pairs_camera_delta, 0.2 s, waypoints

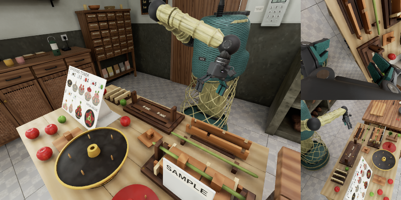R 299 -39 707, -22 89 41, -97 -13 -22, 112. Base. Camera 540, -5 -84 -54

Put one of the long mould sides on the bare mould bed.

position x=+11 y=+18 z=-21 rotation rx=+0.2 ry=-4.8 rz=-10.2 grip=+1
